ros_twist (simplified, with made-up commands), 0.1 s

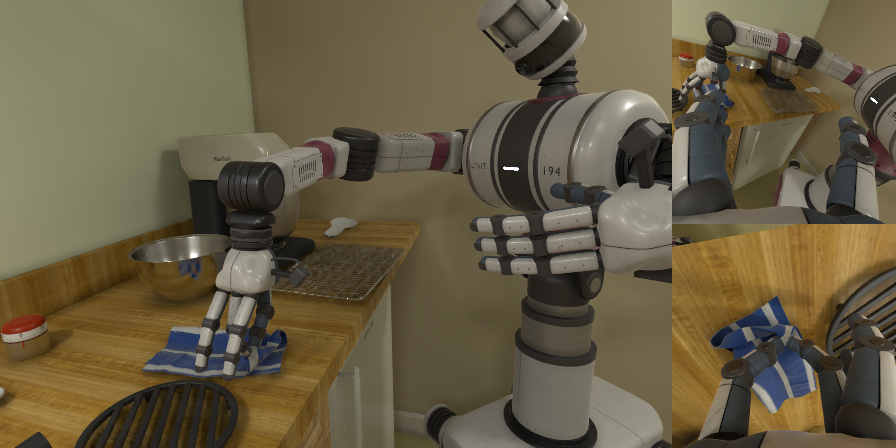R 704 -6 44, 12 4 -99, 76 64 12, 0, tips 0 -8 146, 23 78 145, 0 8 148, -23 78 145. L 428 241 241, 14 -99 -7, -95 -16 26, 126, tips 0 76 145, 23 -74 147, 0 -74 147, -23 -74 147. Camera 816 556 347, -41 -88 -22, -90 43 -5

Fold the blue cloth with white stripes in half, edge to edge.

right_twist: {linear: {x: 0.000, y: 0.000, z: 0.000}, angular: {x: 0.00, y: 0.00, z: 0.00}}
right_gripper: {position: 0.001}
right_thumb: {thumb_x: 0.000, thumb_y: 0.000, thumb_z: 0.000}
right_index: {index_x: 0.000, index_y: 0.000, index_z: 0.000}
right_middle: {middle_x: 0.000, middle_y: 0.000, middle_z: 0.000}
right_ring: {ring_x: 0.000, ring_y: 0.000, ring_z: 0.000}
left_twist: {linear: {x: 0.000, y: 0.000, z: 0.000}, angular: {x: 0.00, y: 0.00, z: 0.00}}
left_gripper: {position: 0.126}
left_thumb: {thumb_x: 0.000, thumb_y: 0.000, thumb_z: 0.000}
left_index: {index_x: 0.000, index_y: 0.000, index_z: 0.000}
left_middle: {middle_x: 0.000, middle_y: 0.000, middle_z: 0.000}
left_ring: {ring_x: 0.000, ring_y: 0.000, ring_z: 0.000}
